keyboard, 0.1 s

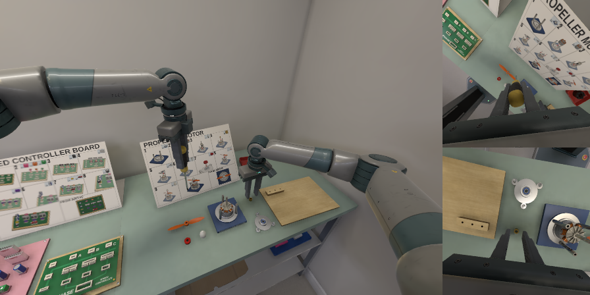R 138 621 524, 0 100 0, -93 0 -37, 33. L -132 379 459, 0 100 0, 27 0 96, 29. Base. Camera 667, 0 57 82, 100 0 0

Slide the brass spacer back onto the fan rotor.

R> f5 L> x10
